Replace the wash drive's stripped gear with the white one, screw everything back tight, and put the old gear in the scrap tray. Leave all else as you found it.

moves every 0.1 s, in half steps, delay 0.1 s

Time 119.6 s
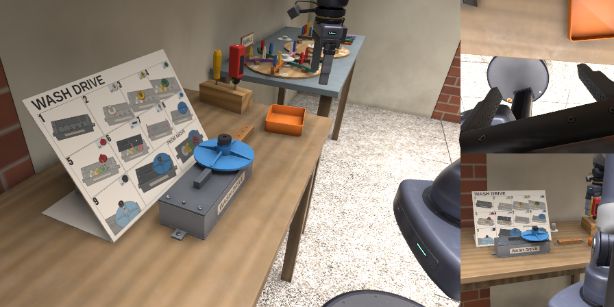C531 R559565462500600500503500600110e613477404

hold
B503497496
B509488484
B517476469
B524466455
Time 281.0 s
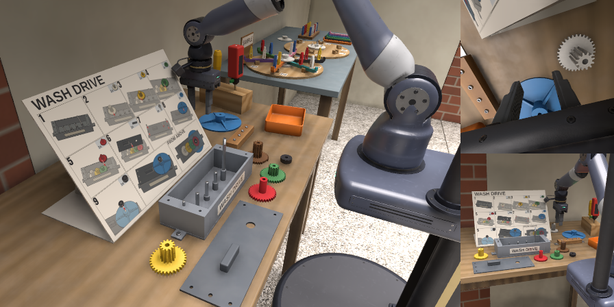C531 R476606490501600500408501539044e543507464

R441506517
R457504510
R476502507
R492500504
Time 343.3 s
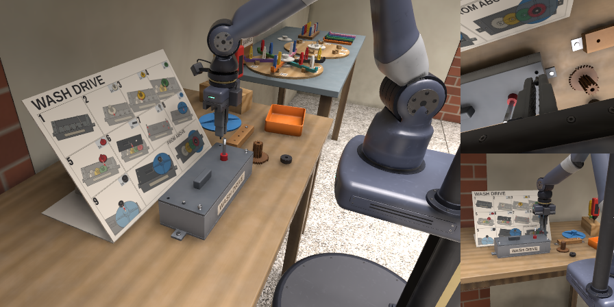C531 R499598438500600500539500592008e564485438

hold
R502510500
R502520500
R502520502
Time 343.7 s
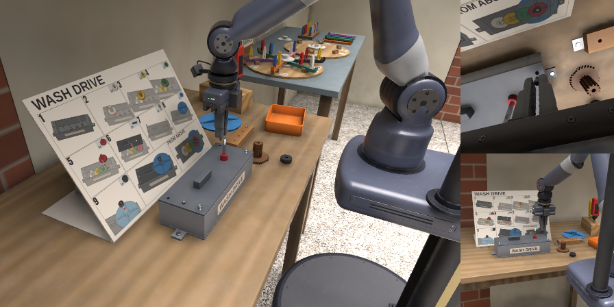C531 R499600438500600500539500592008e563486438

R502514502
R502510502
R502508500
R502510500
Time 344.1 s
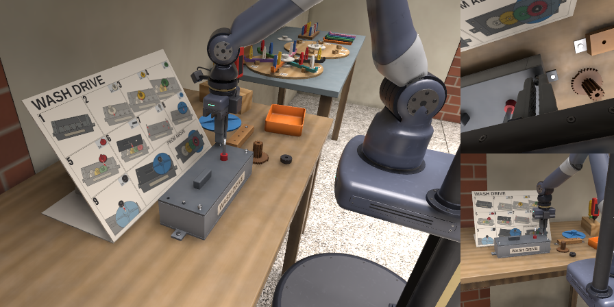C531 R499603438500600500539500592008e561487438

R502512500
R502508502
hold
hold
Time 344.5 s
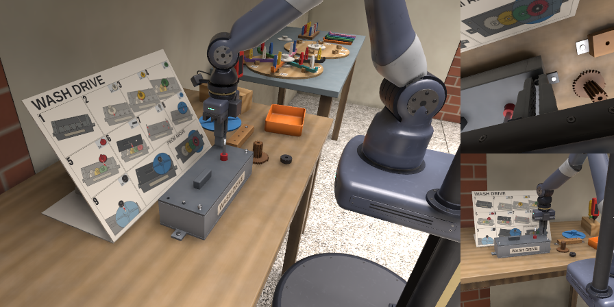C531 R499605438500600500539500592008e560488438

R502498500500500500514
hold
hold
hold
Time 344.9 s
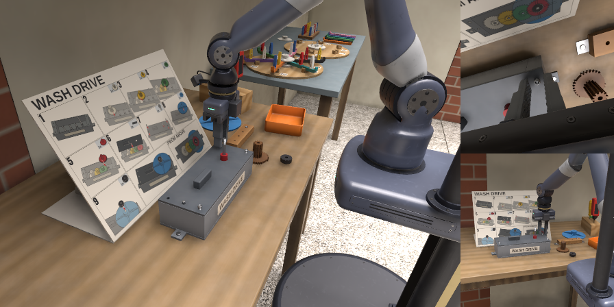C531 R499605438500600500539500592022e560488438

R502496502
R504480504
R504462508
R509460520
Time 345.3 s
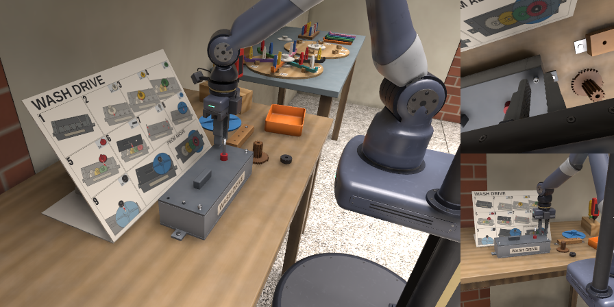C531 R499600439500600500539500592022e563486438

R516470539
R525486561
R532502580
R537514596
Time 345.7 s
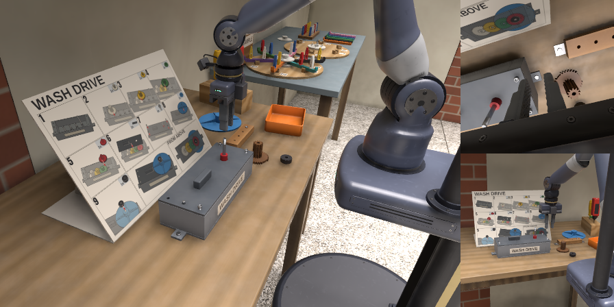C531 R504597451500600500539500592022e568484443

R541522608
R544526614
R544530612
R539534600
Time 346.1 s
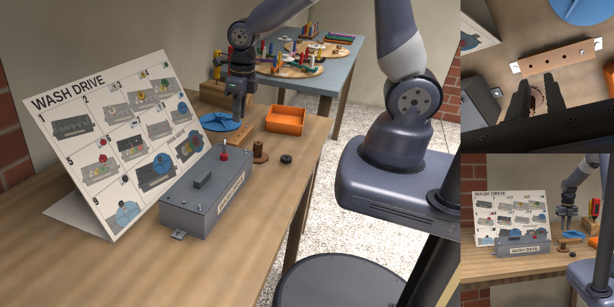C531 R512603475499600499539501592022e569485454

R532540584
R523546557
R514550533
R505542514
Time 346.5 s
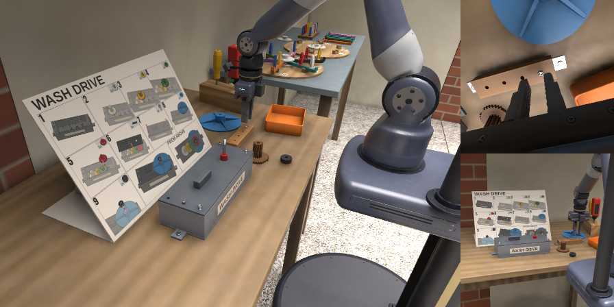C531 R518613489500600500539501592022e565489463

R502530504
R502514500
R502504498
hold
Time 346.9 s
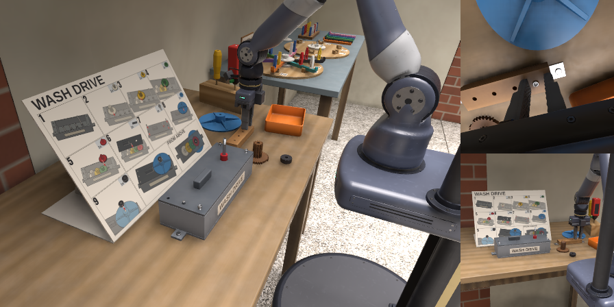C531 R518617489500600500539500592022e563491464

hold
R502500498500500500478
hold
hold
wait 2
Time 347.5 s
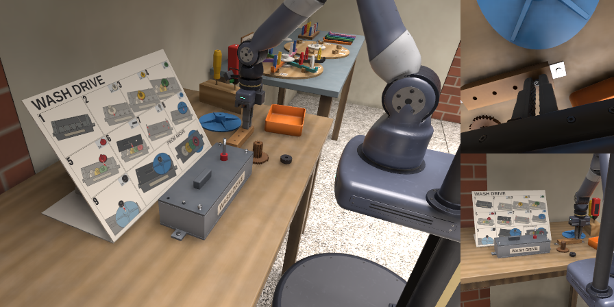C531 R518617489500600500539500592008e563491464

hold
R500498500
R500494498
R500484498
R500472498
R498456494
